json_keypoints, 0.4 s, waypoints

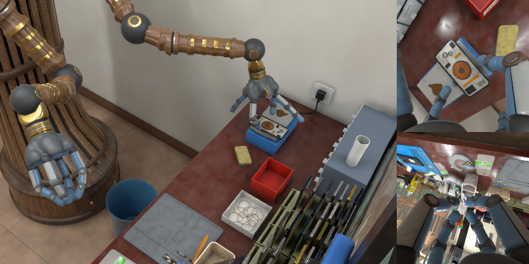R 727 -475 995, 73 -27 -63, 54 78 30, 25, tips 0 -23 179, 22 0 179, 0 22 179, -22 0 179. L 951 282 867, 37 0 -93, 0 -100 0, 87, tips 0 53 179, 146 0 158, 0 -53 179, -146 0 157. Camera 1329 -858 1922, -36 61 -71, 82 57 8
{"right": {"points": [639.1, -442.9, 1070.8, 714.4, -492.8, 988.7, 738.8, -457.6, 1002.0], "thumb": [0.0, -22.5, 178.8], "index": [22.2, -0.4, 178.7], "middle": [0.0, 21.8, 178.8], "ring": [-22.2, -0.4, 178.7]}, "left": {"points": [906.0, 281.6, 978.5, 951.0, 228.8, 867.0, 950.7, 335.5, 867.4], "thumb": [0.0, 53.3, 179.0], "index": [145.7, 0.0, 157.7], "middle": [0.0, -53.0, 179.0], "ring": [-145.9, 0.0, 157.2]}}

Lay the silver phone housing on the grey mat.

{"right": {"points": [639.7, -443.4, 1071.4, 715.1, -493.3, 989.3, 739.4, -458.2, 1002.5], "index": [22.5, -0.3, 178.9], "middle": [0.0, 22.2, 178.9], "ring": [-22.6, -0.3, 178.9]}, "left": {"points": [908.4, 285.5, 962.1, 953.1, 232.9, 850.5, 953.0, 338.7, 850.8], "thumb": [0.0, 52.9, 179.1], "index": [145.8, 0.0, 157.6], "middle": [0.0, -53.0, 179.5], "ring": [-146.0, 0.0, 157.1]}}
